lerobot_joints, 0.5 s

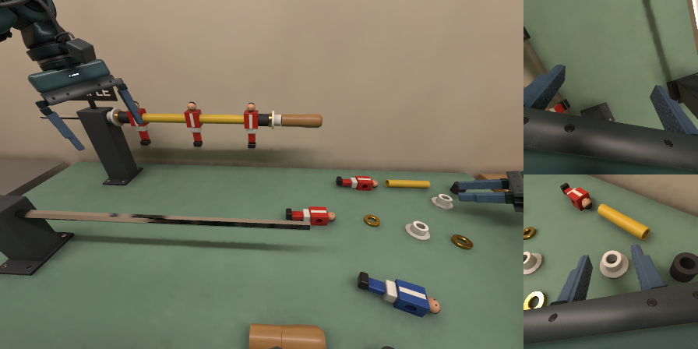R joints 100 68 -119 50 -10 71 -95, 556 -485 57, 52 72 -47, 81 -58 0, 51. L joints 137 50 -125 71 -53 96 -109, 500 350 219, 5 -21 -98, -80 58 -17, 110. Torso joints 245. Base. Head 4 33. Camera 118 6 373, 83 5 -55, 7 -100 0
{"right_j1.pos": 99.8, "right_j2.pos": 68.2, "right_j3.pos": -118.8, "right_j4.pos": 49.7, "right_j5.pos": -9.6, "right_j6.pos": 71.4, "right_j7.pos": -94.5, "right_grip.pos": 46, "left_j1.pos": 136.9, "left_j2.pos": 49.5, "left_j3.pos": -124.7, "left_j4.pos": 71.0, "left_j5.pos": -52.9, "left_j6.pos": 96.4, "left_j7.pos": -109.4, "left_grip.pos": 100, "t1.pos": 244.9, "forward.pos": 0.0, "left.pos": 0.0, "turn_left.pos": 0.0, "pan.pos": 3.7, "tilt.pos": 33.2}

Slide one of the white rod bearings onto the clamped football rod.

{"right_j1.pos": 94.7, "right_j2.pos": 66.6, "right_j3.pos": -117.5, "right_j4.pos": 51.0, "right_j5.pos": -7.2, "right_j6.pos": 67.4, "right_j7.pos": -97.4, "right_grip.pos": 46, "left_j1.pos": 136.9, "left_j2.pos": 49.5, "left_j3.pos": -124.7, "left_j4.pos": 71.0, "left_j5.pos": -52.9, "left_j6.pos": 96.4, "left_j7.pos": -109.4, "left_grip.pos": 100, "t1.pos": 244.9, "forward.pos": 0.0, "left.pos": 0.0, "turn_left.pos": 0.0, "pan.pos": 3.7, "tilt.pos": 33.1}
